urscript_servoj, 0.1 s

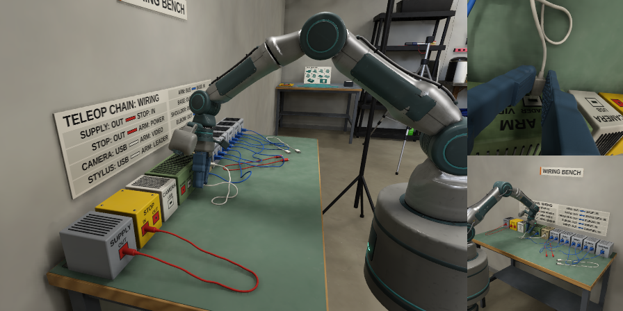R joints -10 48 77 21 58 -16, 664 187 866, -7 30 -95, -23 92 31, 14. Torso joints 117. Base. Camera 186 811 1239, 46 -82 -34, -87 -49 0
servoj([-0.1708, 0.8349, 1.3414, 0.3701, 1.0155, -0.2801])
rq_move(214)
set_torso([0.117])
set_base([0.000, 0.000, 0.0000])

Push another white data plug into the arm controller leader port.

servoj([-0.1709, 0.8491, 1.3144, 0.3675, 1.0256, -0.2747])
rq_move(255)
